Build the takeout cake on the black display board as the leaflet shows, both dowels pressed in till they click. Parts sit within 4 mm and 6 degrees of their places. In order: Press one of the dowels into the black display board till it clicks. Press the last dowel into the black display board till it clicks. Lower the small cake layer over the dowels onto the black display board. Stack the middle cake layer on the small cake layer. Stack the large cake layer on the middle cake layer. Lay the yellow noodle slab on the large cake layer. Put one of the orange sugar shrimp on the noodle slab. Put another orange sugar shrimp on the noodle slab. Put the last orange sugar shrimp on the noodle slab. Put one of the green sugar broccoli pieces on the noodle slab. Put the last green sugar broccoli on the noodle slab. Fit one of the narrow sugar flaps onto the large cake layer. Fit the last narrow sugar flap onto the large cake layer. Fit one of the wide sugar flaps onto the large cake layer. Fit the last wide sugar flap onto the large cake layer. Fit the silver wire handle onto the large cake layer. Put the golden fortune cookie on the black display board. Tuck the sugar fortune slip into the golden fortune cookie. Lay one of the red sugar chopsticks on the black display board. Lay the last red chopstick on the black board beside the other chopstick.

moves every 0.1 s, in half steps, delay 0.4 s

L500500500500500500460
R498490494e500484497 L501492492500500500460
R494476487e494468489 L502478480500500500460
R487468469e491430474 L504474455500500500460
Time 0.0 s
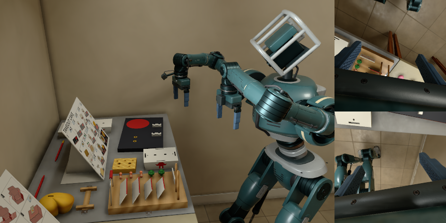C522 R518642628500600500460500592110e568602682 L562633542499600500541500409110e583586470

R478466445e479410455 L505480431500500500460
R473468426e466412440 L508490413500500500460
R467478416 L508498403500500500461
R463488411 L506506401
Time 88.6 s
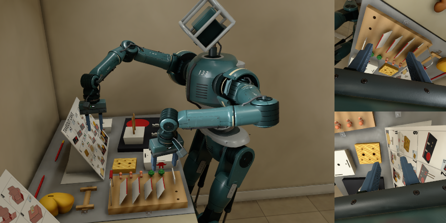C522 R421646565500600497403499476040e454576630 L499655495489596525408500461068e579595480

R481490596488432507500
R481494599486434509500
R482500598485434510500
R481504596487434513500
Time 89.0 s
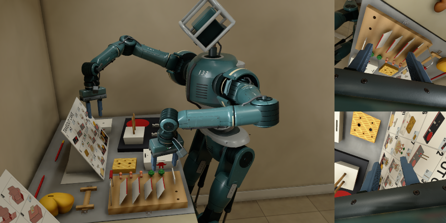C522 R417641587501599488423493437040e450574656 L499655495489596525408500461068e579595480

R481506596486434514500
R480510595484434516500
R478514596486434517500
R479518597485434520500
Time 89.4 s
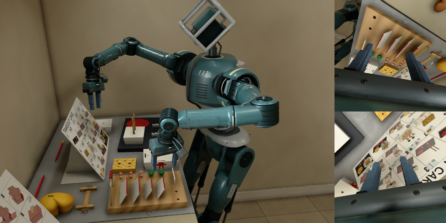C522 R413640608502598478464480409040e452580680 L499655495489596525408500461068e579595480

R481520593487436521500e536530556
R481524593485436523500e535528549
R482528591484438524500e532530541
R480536592485438526500
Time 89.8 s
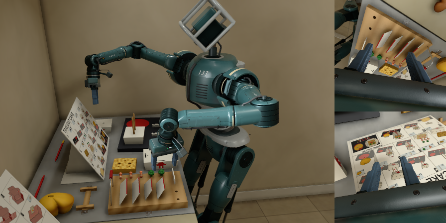C522 R408643630504595469515468406040e458589699 L499655495489596525408500461068e579595480

R482540591485438528500
R482544585484438531500
R482552582484440531500
R484560578484442531500
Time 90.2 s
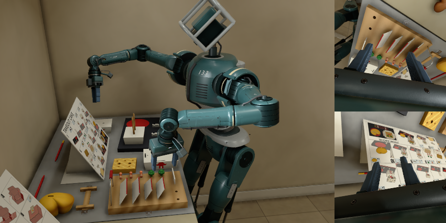C522 R404649650504591459561465429040e466596710 L499655495489596525408500461068e579595480

R485570572484444531500
R486580561486452530500
R488586551490460526500
R492588538493470519500
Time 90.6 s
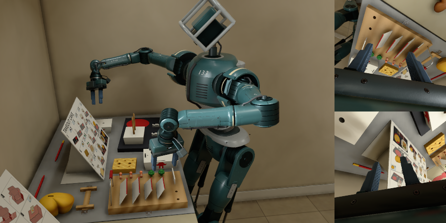C522 R401659669505587451592476468040e470601714 L499655495489596525408500461068e579595480

R495582522495480512500
R497562513496488508500
R499540506
R501518502
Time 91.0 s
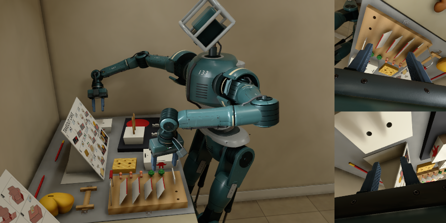C522 R398677682506583444600494502040e466605711 L499655495489596525408500461068e579595480

R500504500501500502500
hold
hold
hold
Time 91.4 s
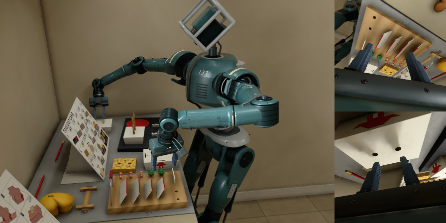C522 R398689685507582443599499510040e462612705 L499655495489596525408500461068e579595480

hold
R498500501
hold
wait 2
R500510497
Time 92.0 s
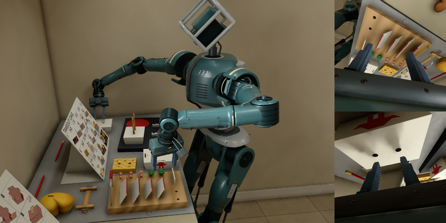C522 R398689685506582443599500510040e462612705 L499655495489596525408500461068e579595480

R498518494e489506486
R496520493500498500500
R498516494
R500510497
hold
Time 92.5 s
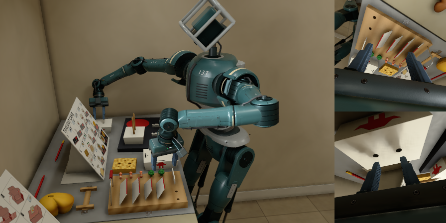C522 R398690685506582443599500510040e461613705 L499655495489596525408500461068e579595480

R500504500
R500508500
R500510500
R500508500
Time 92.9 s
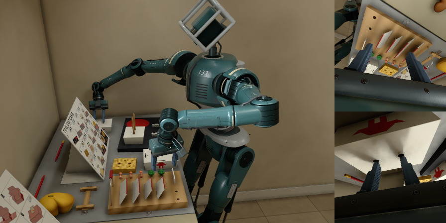C522 R397693683507582443599500511040e460615702 L499655495489596525408500461068e579595480

R500508500
hold
hold
hold
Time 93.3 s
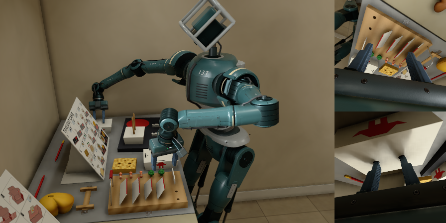C522 R397694683507582443599500511040e459615701 L499655495489596525408500461068e579595480

R500500500
R498498501500500503500
R498496501
R498498501
R500502500
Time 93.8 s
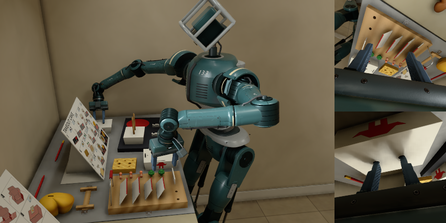C522 R397695683507582443599500511040e459616701 L499655495489596525408500461068e579595480

R500504500
R500504500
R500504500
R500504500
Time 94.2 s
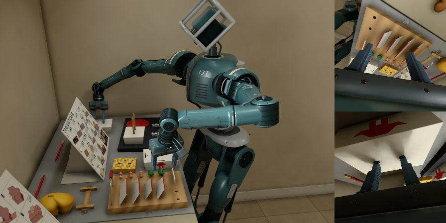C522 R397694684506582443599501511040e460615702 L499655495489596525408500461068e579595480

R500504500
R500504500
hold
hold
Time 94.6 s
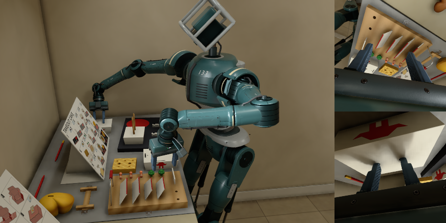C522 R397695684506582443599501511040e459616701 L499655495489596525408500461068e579595480

R500504500500500500497
hold
hold
R500504500502500499497
hold
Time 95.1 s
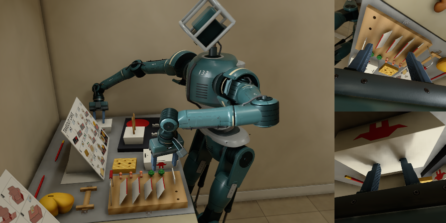C522 R397695684506582443599501511040e459616701 L499655495489596525408500461068e579595480

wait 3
R503484500500498500500
R508464501500494500500
R524452504498486501500
R539450507501476502497
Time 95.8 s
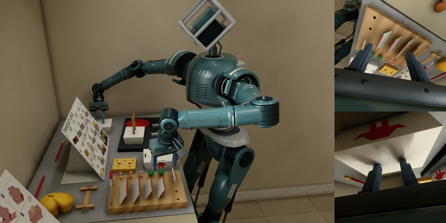C522 R397695684506582443599500511036e459616701 L499655495489596525408500461068e579595480

R540462508500472500500
R538476505497472500500
R538486505498472501500
R536486506500470500500
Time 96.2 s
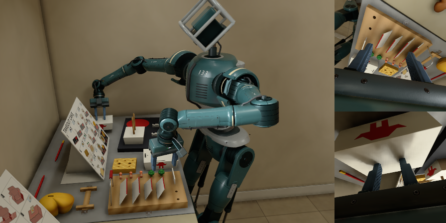C522 R401688684511582444598500519036e461612705 L499655495489596525408500461068e579595480

R536488506500470500500
R535492505500472500500
R536492506500472500500
R536492506500472500500
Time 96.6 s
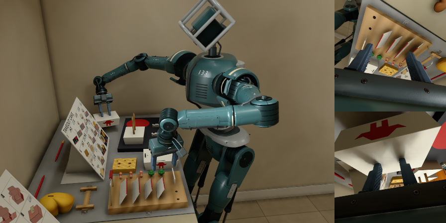C522 R409684686522582448592501540035e465608710 L499655495489596525408500461068e579595480

R536494506500472500500
R538494505499470498500
R535494505497472500500
R536496506500472500500
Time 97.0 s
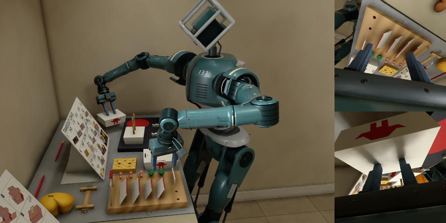C522 R417682687533582454581500559035e467607712 L499655495489596525408500461068e579595480

R536498506500472500500
R536496506500472500500
R536498506500472500500
R536498506500472500500
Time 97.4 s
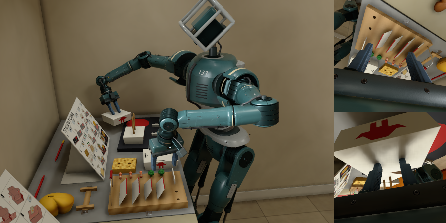C522 R425682688543582462566501575035e470607714 L499655495489596525408500461068e579595480

R538498508500472500500
R535498508500470500500
R534500506499472498500
R536502506499472498500
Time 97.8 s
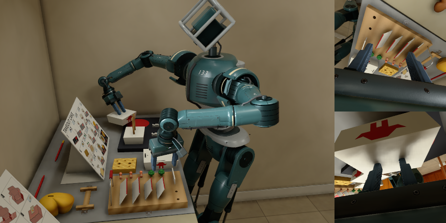C522 R433682690550582473548500588035e473606717 L499655495489596525408500461068e579595480

R538502508500472500500
R539502507500472500500
R542506507500472500500
R546512509500474500500
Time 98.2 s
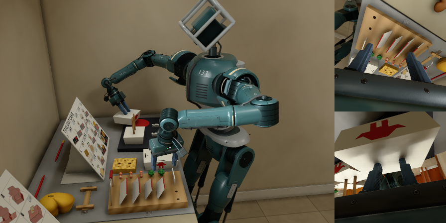C522 R441682691555582484528500596035e476606719 L499655495489596525408500461068e579595480

R540514508499482498500
R531514506499490498500
R514508501
hold
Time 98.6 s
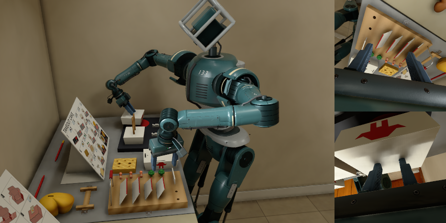C522 R450684693556582497506500600035e480606722 L499655495489596525408500461068e579595480

hold
R498504501502500499500
R497512503502500499506
R497510503
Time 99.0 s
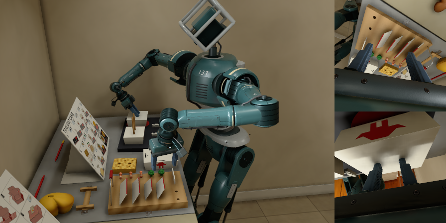C522 R455687694557582500499501600035e483606724 L499655495489596525408500461068e579595480

hold
hold
R498500501
R500492500
R500484500
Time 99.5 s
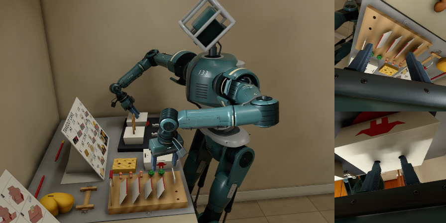C522 R455688694557582501499500600041e481606723 L499655495489596525408500461068e579595480

hold
hold
hold
R500478500501500502525 L481490503497500500500
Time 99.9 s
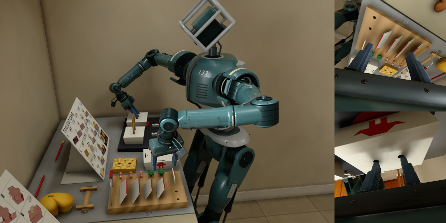C522 R455687694557582501499500600041e482606723 L499655495489596525408500461068e579595480

R499454496503502500500 L461482506493502498500
R495434478508512501500 L434484511488504495500
R490424456517524504500 L411494514484504493500
R487432438526538507500 L399504513480506491500
